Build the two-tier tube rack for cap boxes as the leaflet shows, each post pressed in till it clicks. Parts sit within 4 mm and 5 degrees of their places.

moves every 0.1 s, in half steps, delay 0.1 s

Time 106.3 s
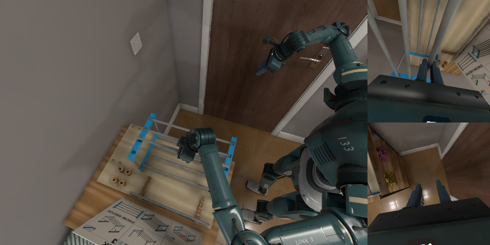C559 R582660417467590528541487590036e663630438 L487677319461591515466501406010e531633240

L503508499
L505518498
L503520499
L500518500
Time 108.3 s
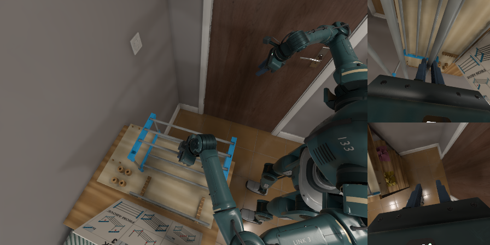C559 R582660416467590528541487590036e663630438 L487686319457589516466501406022e531637238

hold
L500496500
L500480500
L500460500
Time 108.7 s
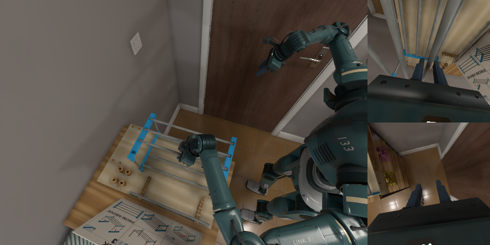C559 R582660416467590528541487590036e663630438 L487684319458589516466501406023e531636238

L498436495500500500497
L493426481497500501497
L481450450495500502500
L470480416490500502500
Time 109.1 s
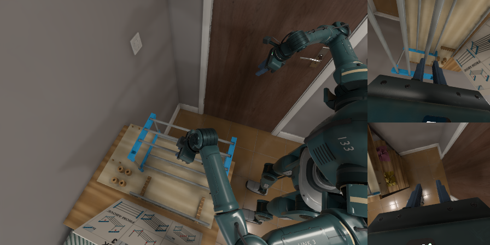C559 R582660417467590528541487590036e663630438 L486671316457589515466500406020e531631237

L464496400489500504500
L464500400489500504500
L464504400489500504500
L464510400489500504500
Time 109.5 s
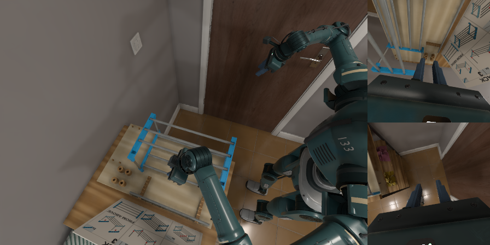C559 R582660416467590528541487591036e663630438 L477670292454589508466490407020e537630222

L468534411489500504500
L475560429492498503500
L485584456495498502500e513520482
L493598481
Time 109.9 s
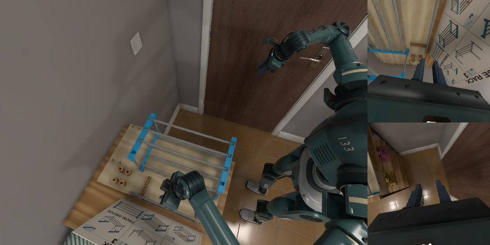C559 R582660416467590528541487591036e663630438 L472680277452588502467484407020e541633215

L498600495
L500598500
L500582500
L500564500
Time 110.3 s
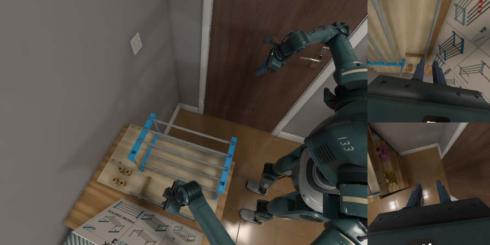C559 R582660416467590528541487590036e663630438 L471702275452588502467484407020e541639215

L500548500
L500536500
L500518500
L500504500
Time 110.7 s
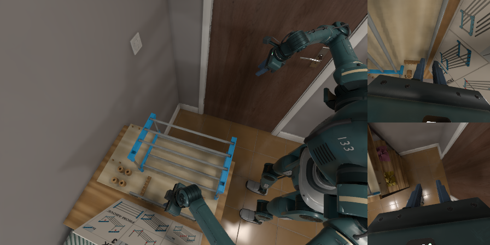C559 R582660416467590528541487590036e663630438 L471712275452588502467484407020e541644216

hold
hold
L498522495
L496544489
L495556487
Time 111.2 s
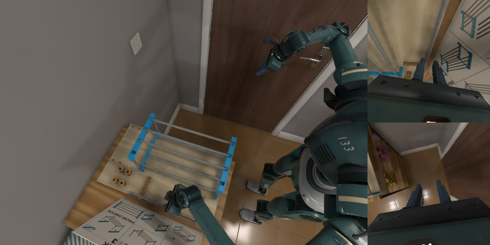C559 R582660416467590528541487590036e663630438 L471715275452588501467484407020e541644217

L495558487
L495548491499502502500
L496538494
L499534493500500500500
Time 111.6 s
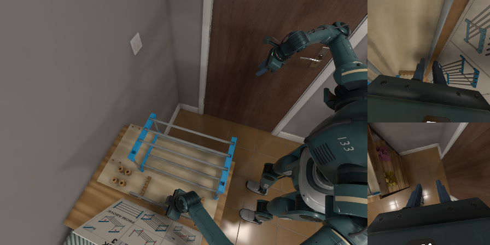C559 R582660416467590528541487590036e663630438 L470726272452588501466483407020e541649218

L499532493
L499524497
L499514497
L501506498
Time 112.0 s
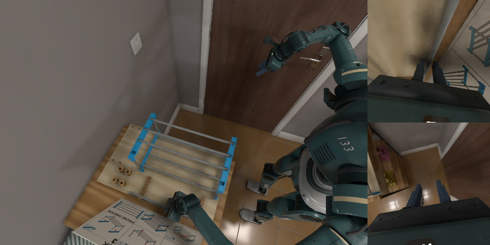C559 R582660416467590528541487590036e663630438 L469733271452588502467483407020e541652220

hold
L500500500
L500500500500500500480
hold
hold
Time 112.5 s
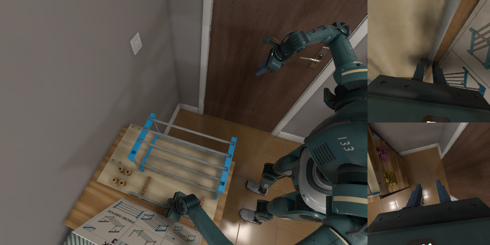C559 R582660416467590528541487590036e663630438 L469733271452588501467483407012e541652220

hold
L500498500
L500482500
L500460500
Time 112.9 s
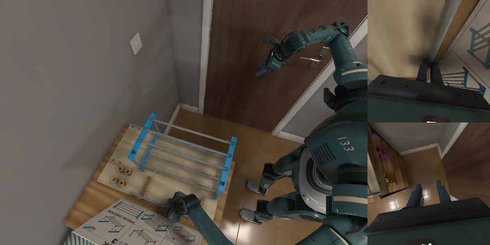C559 R582660416467590528541487590036e663630438 L469733271452588502467483407010e541652220

L500438500
L499424502
L499408502
L499400502503500499500
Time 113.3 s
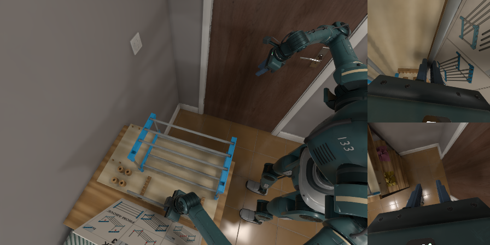C559 R582660416467590528541487590036e663630438 L469718271452588502466483407010e542645215

L502398501506500496500
L501396503509500495500
L500396504512500497500e508460484
L502398505513500495500
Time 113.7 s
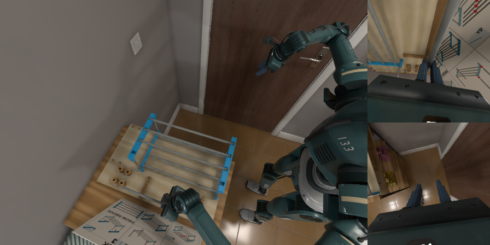C559 R582660416467590528541487590036e663630438 L470695272454588507466489407010e544637211

L505400513513500495500
L508408526511500494500
L520438553507500494500
L530468580504500495500
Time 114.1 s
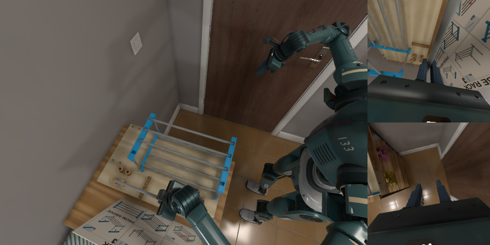C559 R582660416467590528541487590036e663630438 L471674276457589515466499406010e543631212

L534492593502500496500
L534504595499500497500
L533508590499500497500
L529510577499500497500
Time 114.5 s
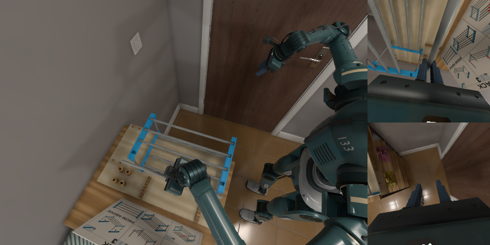C559 R582660416467590528541487590036e663630438 L478672294459590515466501406010e538631221

L518516548
L507522519
L501516503
hold
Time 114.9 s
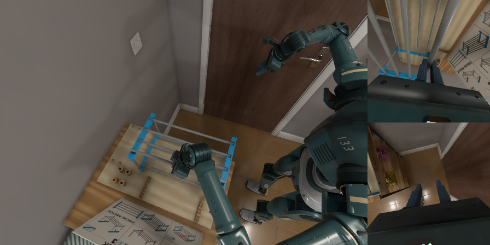C559 R582660416467590528541487591036e663630438 L482676305461591515466500406010e534632228

hold
L503508499501500498500
L503518499499498497500
L503520499
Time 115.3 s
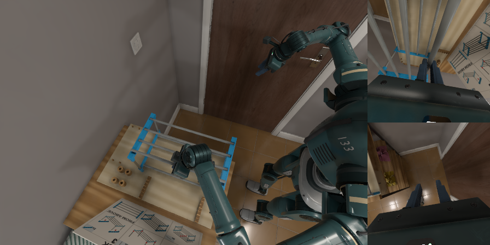C559 R582660417467590528541487590036e663630438 L483678305461591515466501406010e534633228

L502518501
L497514501e500498500
L496510500
L495508502
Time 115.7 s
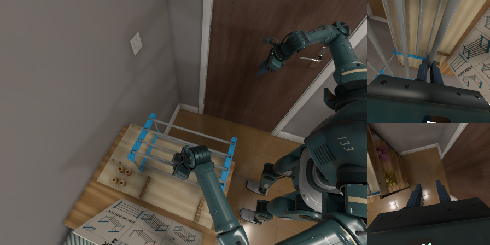C559 R582660416467590528541487590036e663630438 L483681305461591514466501406010e534633229

L495510502501500503500
L497510501502500505500
L500510500502500505500
L501510498
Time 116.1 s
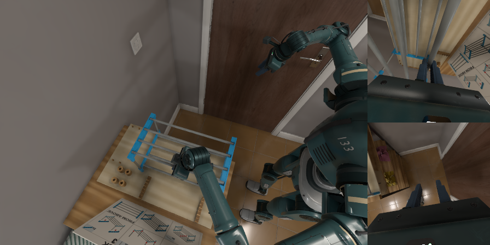C559 R582660416467590528541487590036e663630438 L482683305459590515466501406010e534634228

L501510498501500503500
hold
hold
hold
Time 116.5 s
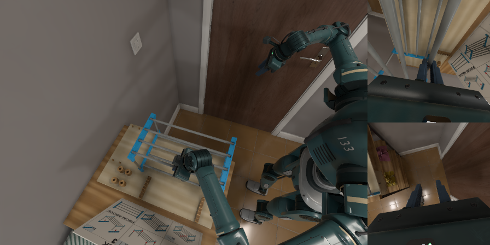C559 R582660416467590528541487590036e663630438 L482685305457589516466501406010e535635227

hold
L502502501498500499513
hold
hold
hold
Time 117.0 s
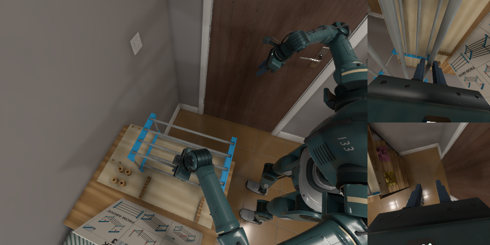C559 R582660416467590528541487590036e663630438 L482685305457589515466500406023e534635228

L498496499
L498480499
L500460500500500500537
L505438498
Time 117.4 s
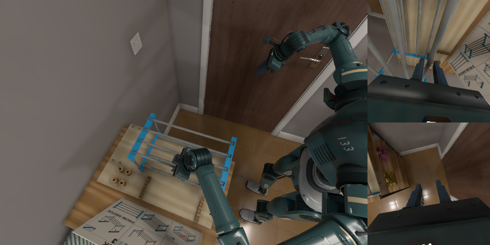C559 R582660416467590528541487590036e663630438 L482682305457589515466500406023e534634228

L513422495
L539428487
L567444478
L581454471
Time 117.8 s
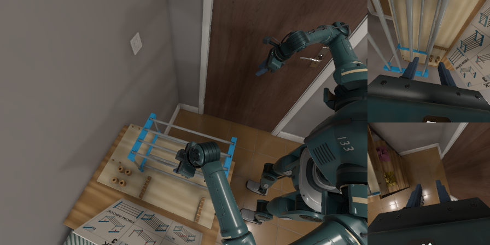C559 R582660417467590528541487591036e663630438 L488667303457589515466500406054e535628225

L585458468
L580462470
L571468475501500498500
L555474481
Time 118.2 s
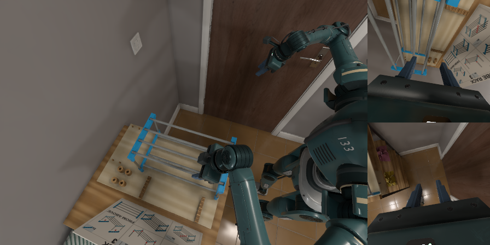C559 R582660416467590528541487591036e663630438 L506658297457589516466500406060e540625216

L536484488
L518492495
hold
hold
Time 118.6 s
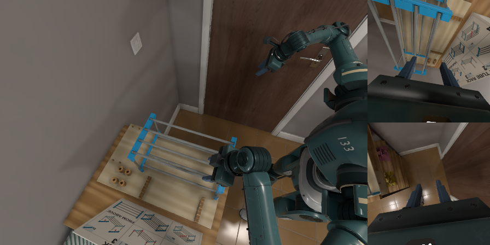C559 R582660417467590528541487590036e663630438 L513655294457589516466500406060e542624213

hold
hold
hold
L502502501
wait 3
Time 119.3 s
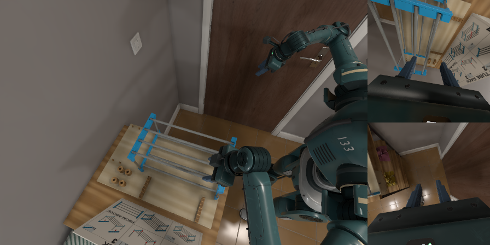C559 R582660416467590528541487590036e663630438 L513655294458589516466500406060e542624213

hold
hold
hold
hold
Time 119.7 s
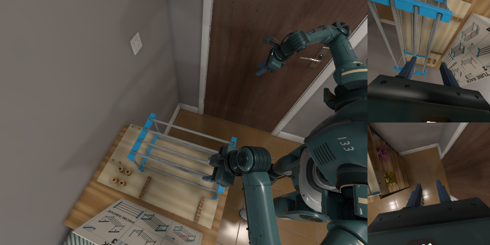C559 R582660416467590528541487590036e663630438 L513655294458589516466500406060e542624213

hold
hold
hold
hold
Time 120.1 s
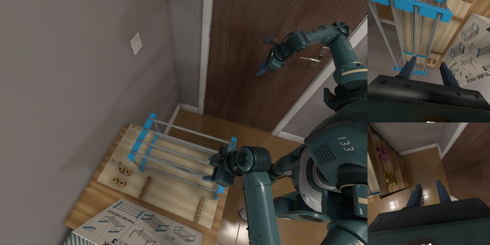C559 R582660416467590528541487590036e663630438 L513655294458589516466500406060e542624213

done
